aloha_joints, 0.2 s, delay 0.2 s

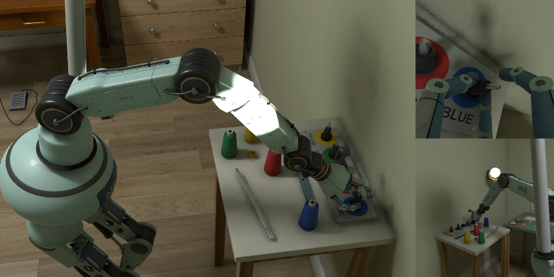R joints -5 55 74 0 -8 68, 770 67 54, 76 7 -64, 31 -91 27, 30, tips 0 -19 147, 28 16 147, -14 10 147. Torso joints 251. Base. Camera 537 -908 1198, -14 69 -71, 98 21 0
[-0.080, 0.953, 1.297, -0.004, -0.135, 1.193, 0.21, 0.000, -0.019, 0.147, 0.028, 0.016, 0.147, -0.014, 0.010, 0.147, 0.251, 0.000, 0.000, 0.000]

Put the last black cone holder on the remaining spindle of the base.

[-0.080, 0.953, 1.297, -0.004, -0.134, 1.193, 0.31, 0.000, -0.032, 0.145, 0.027, 0.016, 0.147, -0.025, 0.015, 0.146, 0.251, 0.000, 0.000, 0.000]
